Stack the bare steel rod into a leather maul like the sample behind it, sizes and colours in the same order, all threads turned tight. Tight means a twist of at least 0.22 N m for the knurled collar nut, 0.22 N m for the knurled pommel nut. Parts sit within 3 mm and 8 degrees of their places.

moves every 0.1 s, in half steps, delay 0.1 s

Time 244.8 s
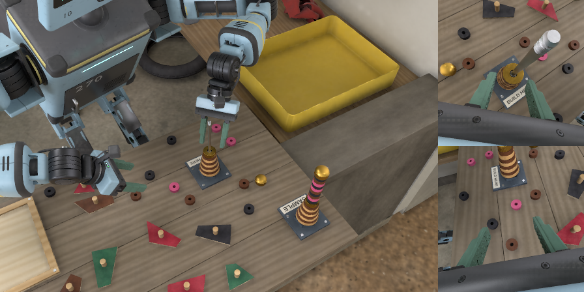C552 R457735402561571535549500413054e348687376 L503731432491583446401500516048e538683532

R606508488500512500500e603482491 L529486534498434499500
R608508488500514498500e602488497 L529490532498432499500
R610508487500514498500e602494504 L530492530496432499500
R610508487500514500500e601496510 L530492530496430499500
R610506487500514500500e603498516 L529492532498430499500
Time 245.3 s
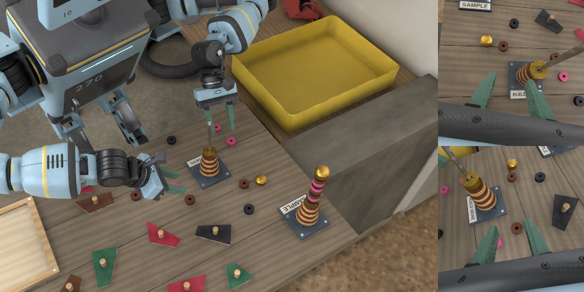C552 R486737399565571527539500408041e376685376 L511728441525582449410500456048e538678534

R610508485500514498500e600502523 L527492533497432497500
R610510485500514498500 L527492535497432497500
R608512486500514500500 L527492535500432498500e489478466
R608512488500514500500 L527490535500430498500
R592520490498514499500 L526494537499430496500
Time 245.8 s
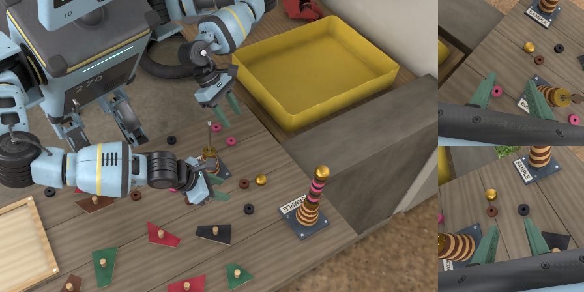C552 R516739395568571520527501404041e403688384 L518726450553581473454500411048e535673525

R570530491498512499500 L522498538499432496500e490490467
R543526491500508498500 L522496538499432496500e481464472
R521522495500506500500 L520496538499432496500e476448477
R507514496 L520496538499432496500e478460477
L518498539499432496500e480470478
